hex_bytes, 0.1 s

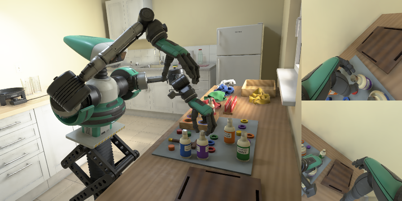R 85 129 694, -1 100 1, 88 1 -47, 96, tips 15 -12 123, 21 106 124, 4 106 125, -13 107 122, -28 104 102. L 187 375 802, 0 100 -1, -79 1 62, 30, tips 15 -24 125, 23 -69 126, 7 -69 126, -10 -40 66, -21 -39 59. Base. Camera 509, -2 27 96, 100 8 0

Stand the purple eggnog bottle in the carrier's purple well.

8008008008008008000008008008008008008008008008008008008008008008007F97FD816800800800AED800800800800800800800800800800800800800800800800800800
